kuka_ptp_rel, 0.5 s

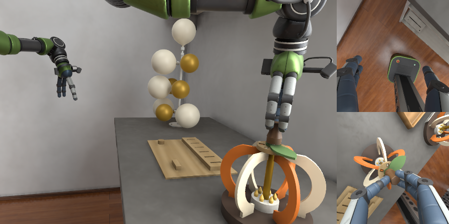R joints 45 35 55 18 -84 112, 485 -643 1002, -34 -13 -93, -86 -36 36, 11, tips 0 -14 145, 12 13 147, -12 15 146. L joints 30 -18 111 41 -102 71, 346 281 946, 10 -1 -99, 14 -99 2, 126, tips 0 75 145, 12 -74 147, -12 -74 147. Torso joints 814. Camera 44 -842 1098, 62 76 -19, 78 -63 5

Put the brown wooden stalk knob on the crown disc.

R: PTP_REL {A1 0.85, A2 1.53, A3 -2.71, A4 -9.43, A5 8.59, A6 37.41}
R: GRIP(0.0)
L: PTP_REL {A1 0.09, A2 0.09, A3 -0.12, A4 0.01, A5 -0.06, A6 -0.07}
